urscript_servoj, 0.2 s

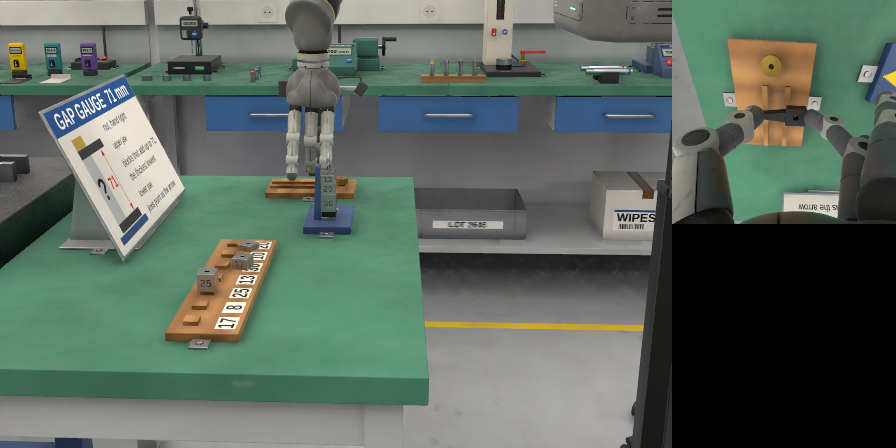R joints 40 61 15 93 -37 34 -105, 561 -275 918, 1 0 -100, 2 100 0, 46, tips 0 -36 175, 30 108 170, 0 34 178, -30 107 170. Torso joints 979. Base. Camera 441 1365 1298, 5 -95 -30, -100 -5 -1
servoj([0.7056, 1.0638, 0.2674, 1.6269, -0.6377, 0.5903, -1.8412])
rq_move(178)
set_thumb([0.000, -0.036, 0.175])
set_index([0.030, 0.108, 0.170])
set_middle([0.000, 0.034, 0.178])
set_ring([-0.030, 0.107, 0.170])
set_torso([0.979])
set_base([0.000, 0.000, 0.0000])

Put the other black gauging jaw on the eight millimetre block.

servoj([0.6752, 0.9510, 0.2807, 1.7383, -0.6236, 0.5971, -1.7935])
rq_move(202)
set_thumb([0.000, -0.022, 0.172])
set_index([0.030, 0.105, 0.172])
set_middle([0.000, 0.011, 0.171])
set_ring([-0.030, 0.099, 0.174])
set_base([0.000, 0.000, -0.0003])
